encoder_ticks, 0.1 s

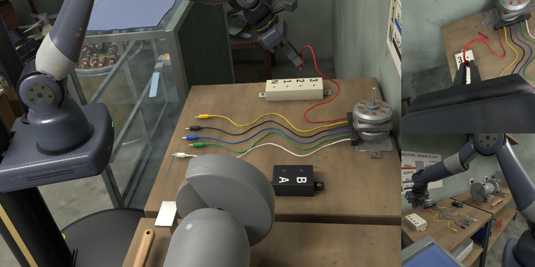R joints -4 46 65 -19 37 32, 725 4 120, 55 -15 -82, -27 -96 0, 11. Torso joints 429. Camera 449 -1005 647, -1 82 -57, 98 -9 -15
2003,2576,2792,1837,2464,2409,11,429

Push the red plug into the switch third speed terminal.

2000,2615,2782,1758,2391,2483,0,429
